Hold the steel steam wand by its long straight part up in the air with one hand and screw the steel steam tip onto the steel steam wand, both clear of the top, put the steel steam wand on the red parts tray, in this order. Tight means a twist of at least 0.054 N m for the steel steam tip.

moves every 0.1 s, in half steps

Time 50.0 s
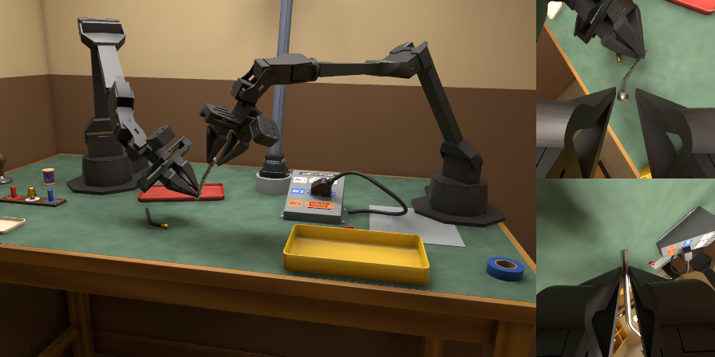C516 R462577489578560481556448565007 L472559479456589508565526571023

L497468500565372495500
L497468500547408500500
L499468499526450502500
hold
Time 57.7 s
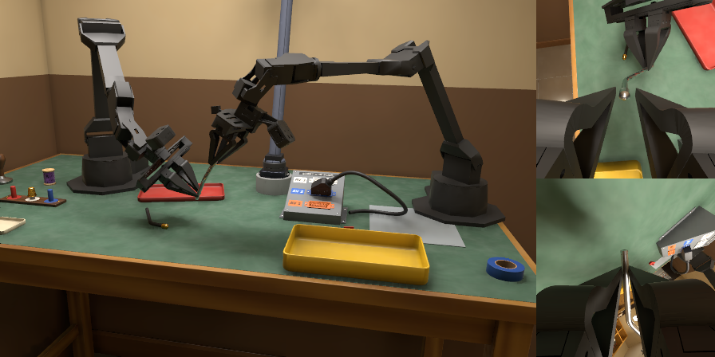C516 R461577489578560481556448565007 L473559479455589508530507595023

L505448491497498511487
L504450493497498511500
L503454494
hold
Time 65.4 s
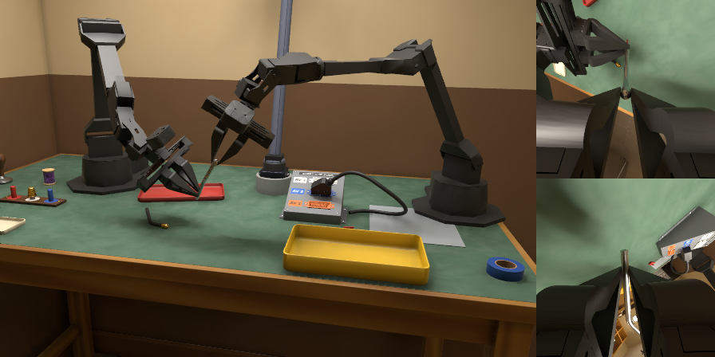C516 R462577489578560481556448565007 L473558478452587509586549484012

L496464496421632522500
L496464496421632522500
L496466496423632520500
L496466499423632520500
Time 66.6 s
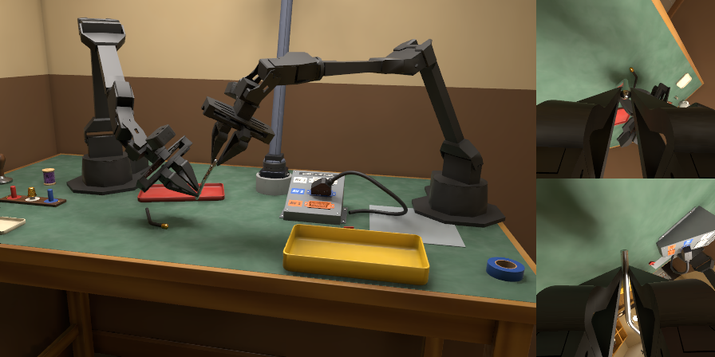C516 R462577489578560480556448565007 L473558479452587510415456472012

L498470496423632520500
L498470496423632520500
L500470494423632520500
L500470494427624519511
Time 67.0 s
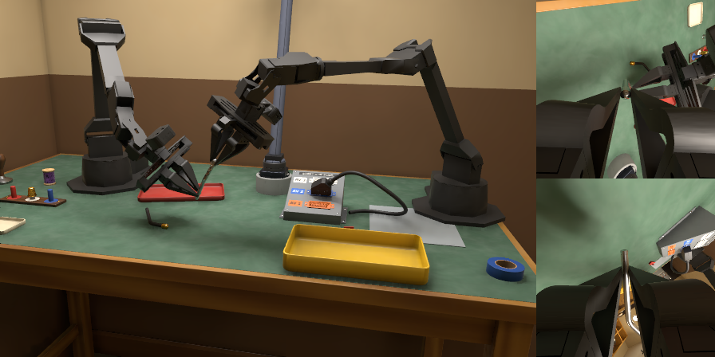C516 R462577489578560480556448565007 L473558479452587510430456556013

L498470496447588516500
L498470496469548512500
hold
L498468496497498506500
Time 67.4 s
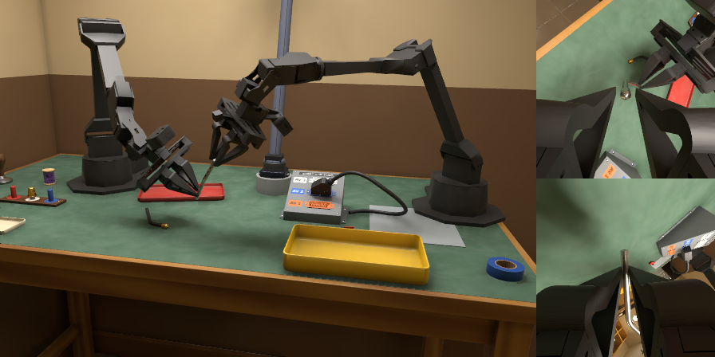C516 R462577489578560480556448565007 L473558479452587510452465580023

L499468499521458501500
L499468499547416497500
L496468499565384495500
L496466499572370494500
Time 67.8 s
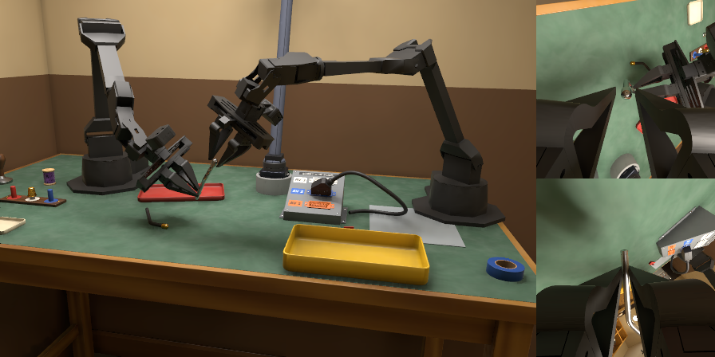C516 R462577489578560480556448565007 L473558479452587510421453539023

L494466497575366494500
L494466497575366494500
L494466497575366494500
L496466496573366492500
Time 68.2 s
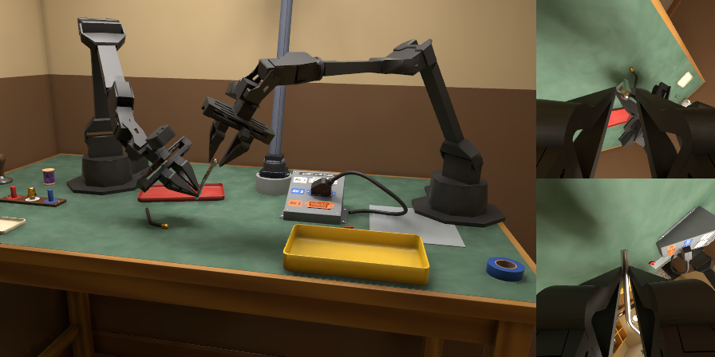C516 R462577489578560480556448565007 L473558479452587510421461453023

L496466496573364492500
L494466494573364492500
L494466494572366494500
L494466494573366495500
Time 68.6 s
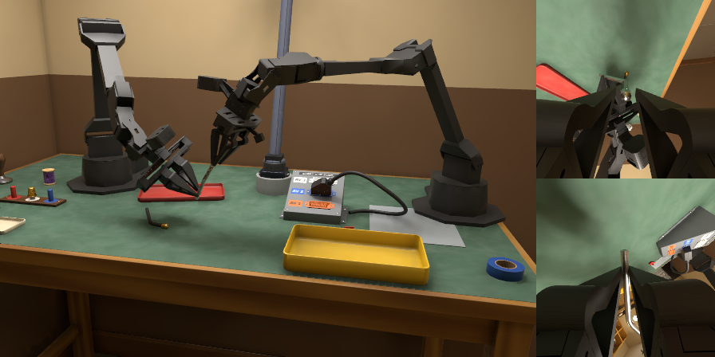C516 R462577489578560480556448565007 L473558479452587509480500402023

L494466494573366495500
L496466493573366495500
L498468493573366492500
L498468493573366492500
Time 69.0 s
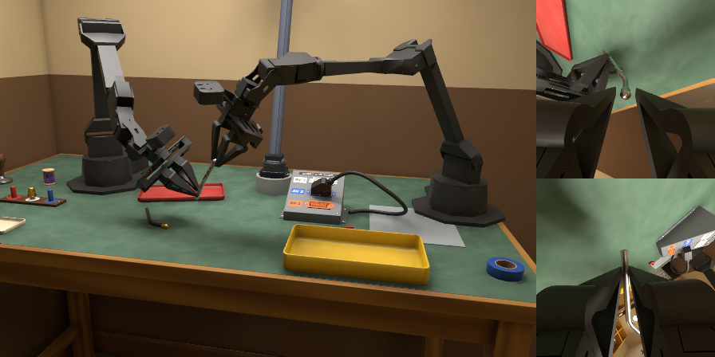C516 R462577489578560480556448565007 L473558478452587509554538425023

L498470493573366492500
L498468493572366494500
L497468494572366494500
L497468494572364494500
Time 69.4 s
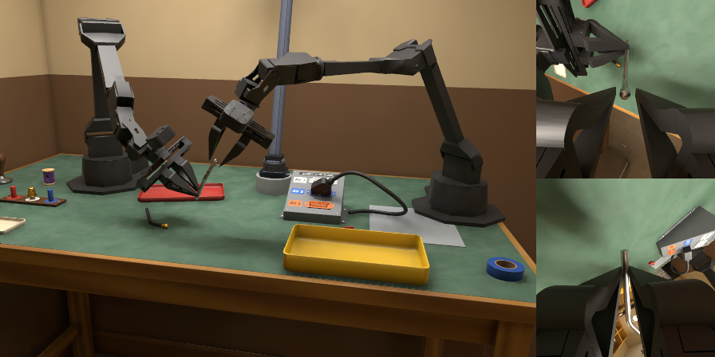C516 R462577489578560480556448565007 L473558478452587509588548504023

L498468496573364492500
L497470497573366492500
L499468499575366494500
L497468497573366495500
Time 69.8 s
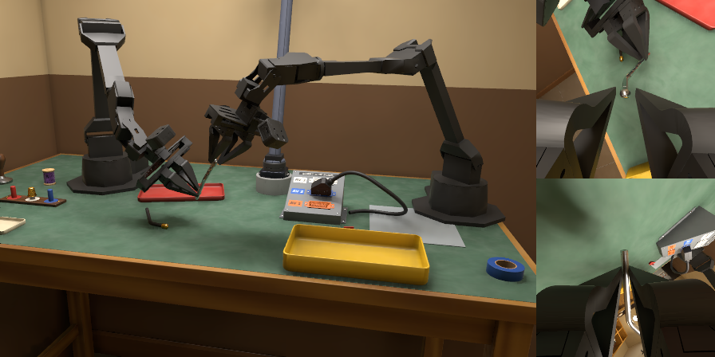C516 R462577489578560480556448565007 L473558478453588509555522580023

L496468499573366495500
L497468497569372494500
L499470499549408497500
L499470499527450501500
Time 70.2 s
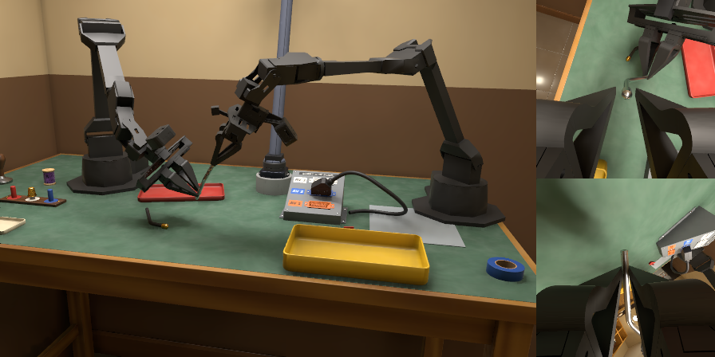C516 R462577489578560480556448565007 L473558478453588509493487599023

hold
hold
L499468501499498507500
L499466507499500510500
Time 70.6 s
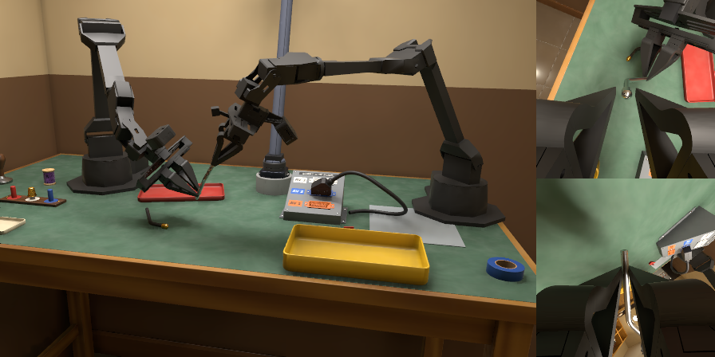C516 R462577489578560480556448565007 L473558478453588509490484598023

hold
L500464508499500510478
hold
hold
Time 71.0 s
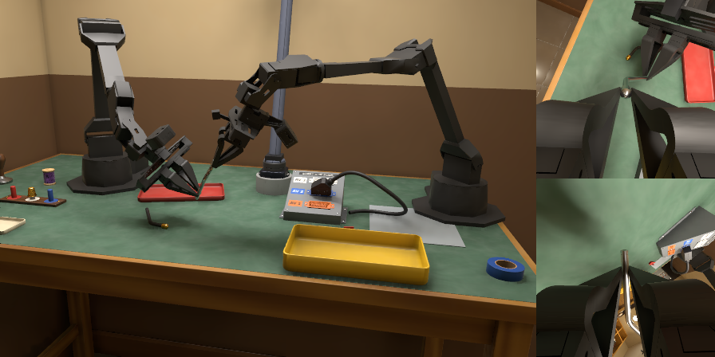C516 R462577489578560480556448565007 L473560479452587509489483598012

hold
L499454504493508510500
L499454501473540513500
L497456500452576515500
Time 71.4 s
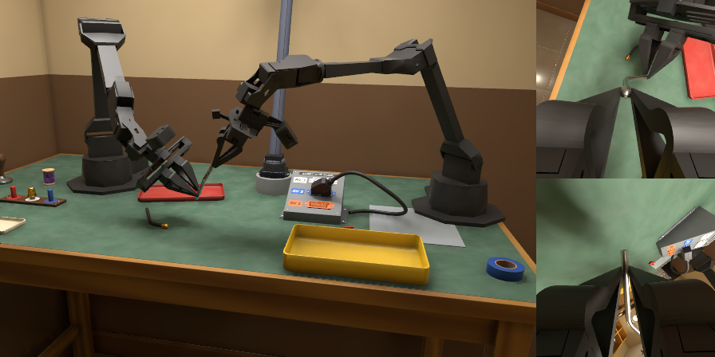C516 R462577489578560481556448565007 L473560479452587509501490599011

L497456497435604519500
L496456499430614519500
L496456499428618520500
L494456497428620520500
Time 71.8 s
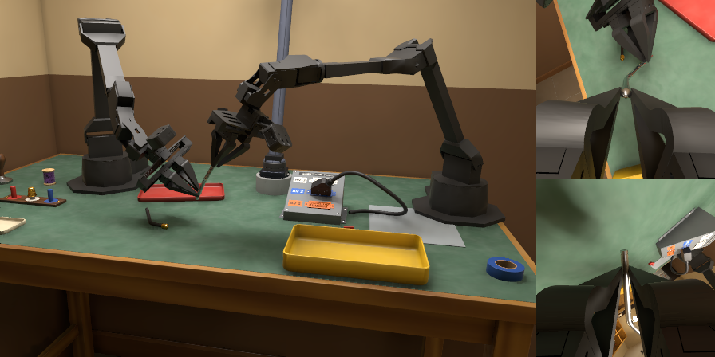C516 R462577489578560481556448565007 L473560478452587508560526576011

L493456499427620522500
L493456499427620522500
L493458499428618520500
L493458499427618519500
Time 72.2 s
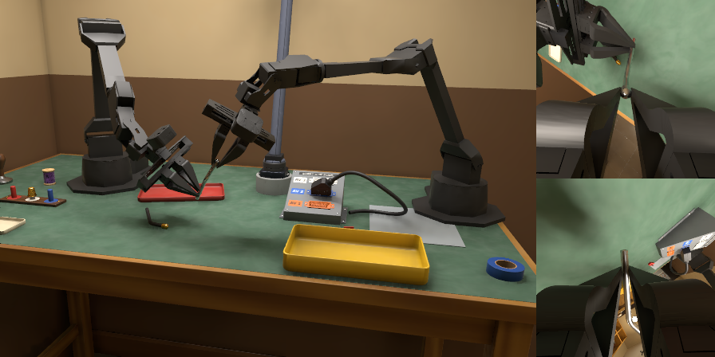C516 R462577490578560481556448565007 L473560478451587508587549506011

L494460500427618519500
L494460500427620519500
L494460500427620519500
L494460500427620519500
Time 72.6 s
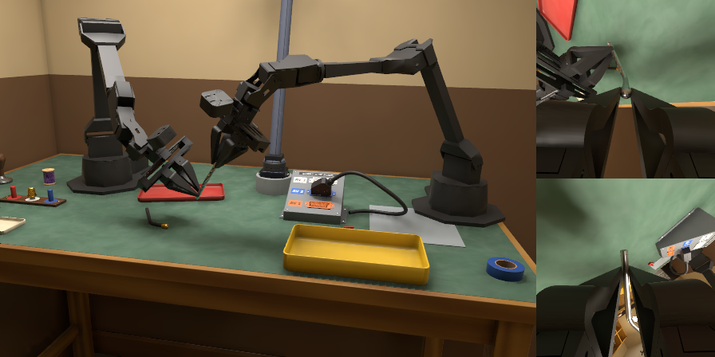C516 R462577490578560481556448565007 L472559478451587508561541432011

L494460500428620520500
L494460500428618520500
L496460502428618520500
L497462500430614519500
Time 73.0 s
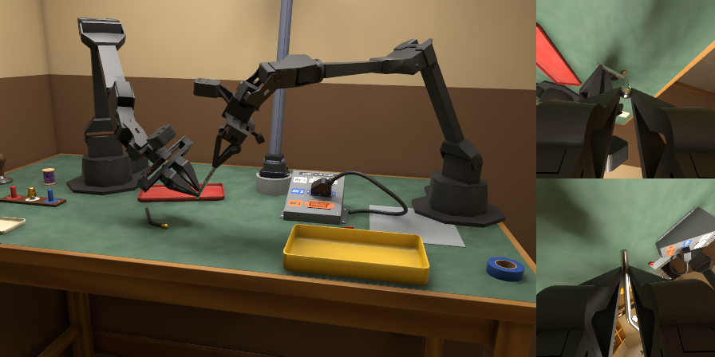C516 R462577489578560481556448565007 L472559479450586509497509400011

L497462500441596519500
R503482494 L499460499452576515500
L499460499462562514500
L499460499465554514500
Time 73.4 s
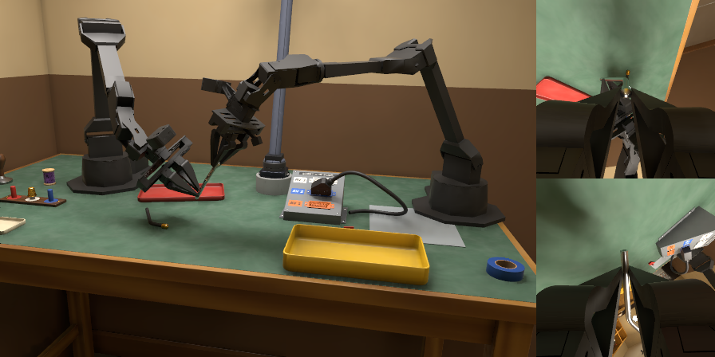C516 R462577489578560481556448565007 L472559480451586510454483413011

L497460497465552514500
L497460497468550514500
L497460497475536512500
hold
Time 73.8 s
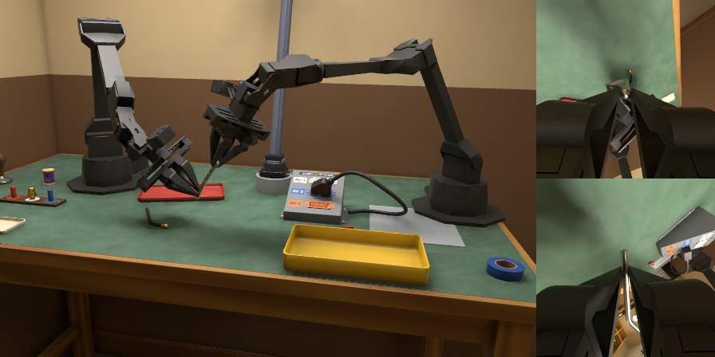C516 R462577489578560481556448565007 L472559480451586510435471430012

hold
hold
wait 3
L497460497497502509519
hold
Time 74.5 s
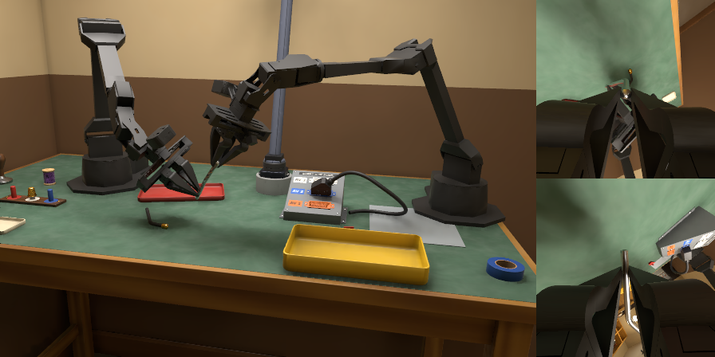C516 R462577489578560481556448565007 L472559480451586510434470432013

hold
hold
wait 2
L500454494
L507444493
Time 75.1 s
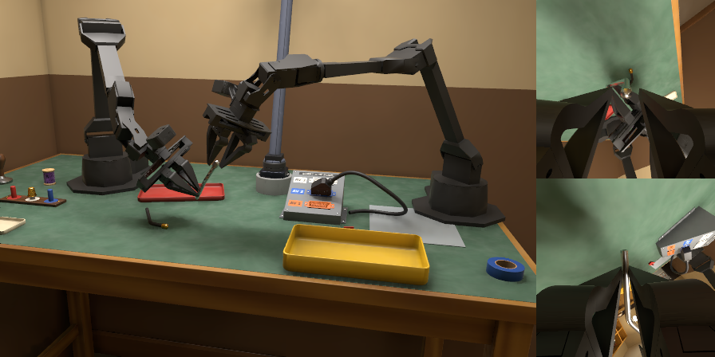C516 R462577489578560481556448565007 L472559480451586510433470432031

L517428491
L527408489
L527404489
L521420492
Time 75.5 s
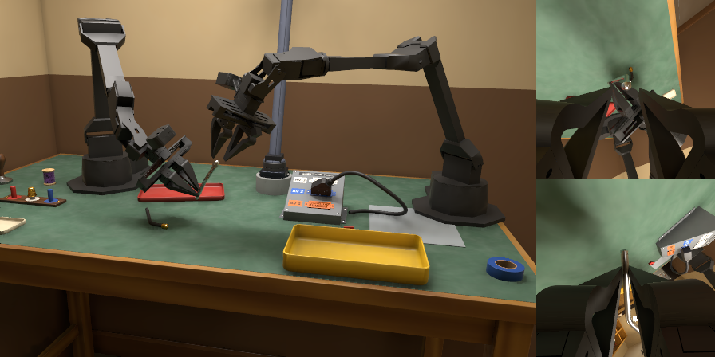C516 R462577489578560481556448565007 L475554479451586510433470432031

hold
hold
hold
R508482518497492500500 L508452494497498509500
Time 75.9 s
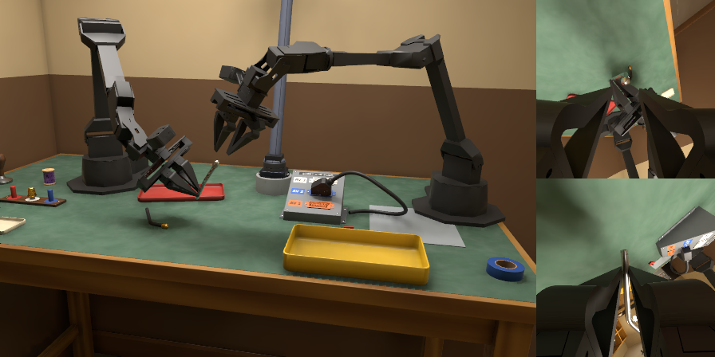C516 R462577489578560481556448565007 L476552479451586510433470432031

R511480544499482504500 L515448493
R518482583499466510500 L525442488496496510500
R520486615498454517500 L534438485496494510500
R512494635496446524500 L538434483496494510500
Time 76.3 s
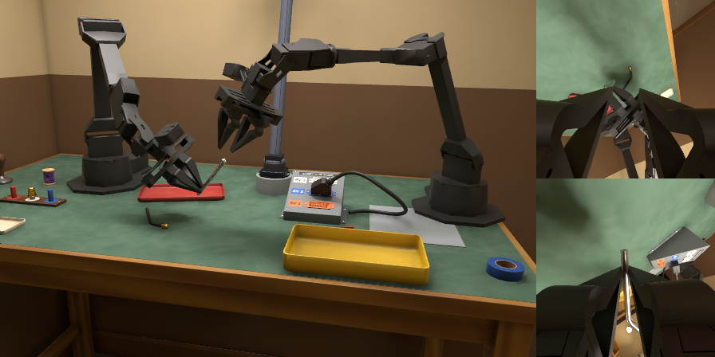C516 R463577499576564492550450571007 L479550478450586510434470431031

R499500640497442530500 L539432482496494510500
R481506633495442534500 L539432482496494510500
R466510623492444537500 L542434482497494509500
R451512610490446540500 L543436483496494507500
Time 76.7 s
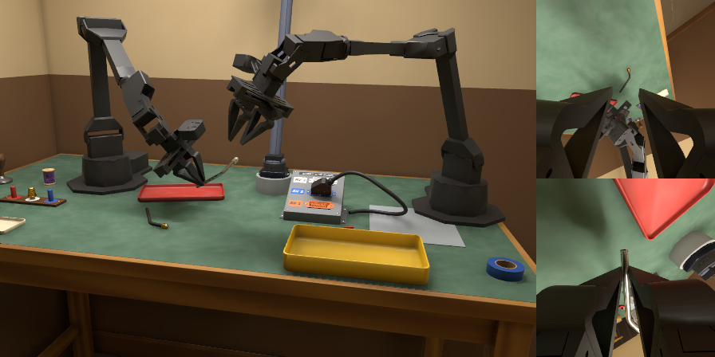C516 R461579520562577513534458584007 L484546476449586508436469430031

R440512595486448541500 L546438483496494507500
R431512581481450543500 L548440485495494509500
R427510566478454543500 L548442485496492510500
R422506550474456545500 L548442487
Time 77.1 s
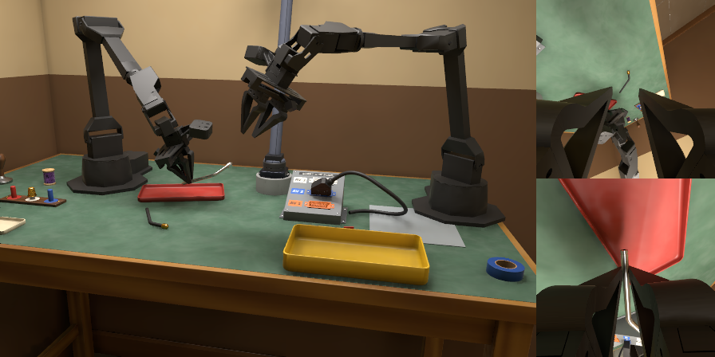C516 R451583534537590521519470594007 L490542474449586506438468428031

R418502538469460545500 L546444489497492509500
R416498522464462543500 L545444490
R417496509461464541500 L546448492496494507500
R429510496461470535500 L548450493496494507500
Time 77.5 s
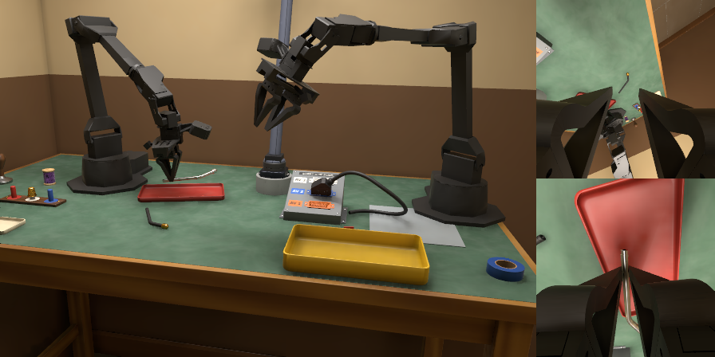C516 R438584539510599510504489599007 L497538473448585504441467426031

R444524486465476528500 L549452494496492507500
R464532485475484518500 L544456495
R481530491 L535460495496494507500
R491522495 L525464497
